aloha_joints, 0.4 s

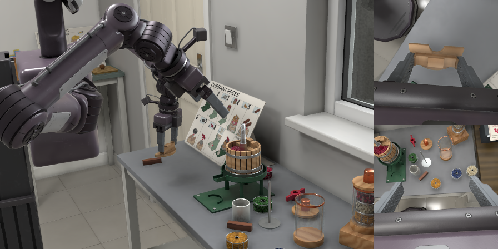R joints 69 124 -21 136 -71 35 -56, 351 -360 435, 63 14 -77, 13 -99 -7, 110. L joints 115 38 -121 117 -74 13 114, 402 175 142, -7 8 -99, 77 63 0, 69. Torso joints 689. Base. Camera -62 -1411 769, 30 90 -32, 94 -34 -5
[2.001, 0.663, -2.106, 2.041, -1.284, 0.228, 1.989, 0.63, 1.211, 2.158, -0.372, 2.370, -1.240, 0.617, -0.979, 1.00, 0.689, 0.000, 0.000, 0.000]

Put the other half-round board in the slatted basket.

[2.099, 0.430, -2.103, 1.915, -1.242, 0.347, 1.504, 0.52, 1.212, 2.158, -0.374, 2.370, -1.240, 0.617, -0.979, 1.00, 0.690, 0.000, 0.000, 0.000]
